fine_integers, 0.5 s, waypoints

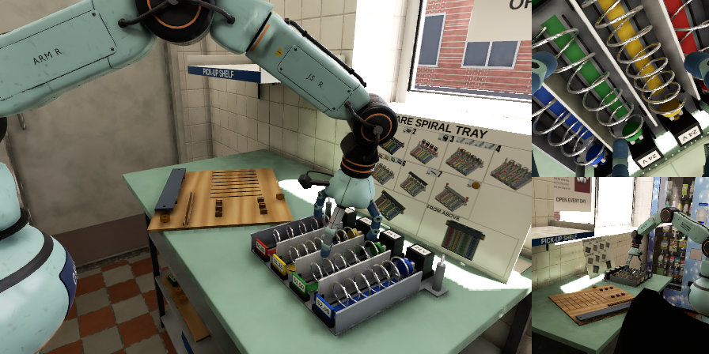R 580 -219 99, 1 22 -98, 90 42 11, 123, tips 0 -69 147, 60 34 147, -60 35 147. Base. Camera 117 -648 451, 51 78 -35, 83 -55 0
57951,-21937,9908,-16060,-25585,-2963,12273,0,-6922,14717,6018,3444,14655,-6021,3480,14679,0,0,0

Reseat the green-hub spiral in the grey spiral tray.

58177,-21123,6609,-16067,-25957,-2432,12274,0,-6938,14713,6063,3433,14687,-5968,3432,14731,1,1,0
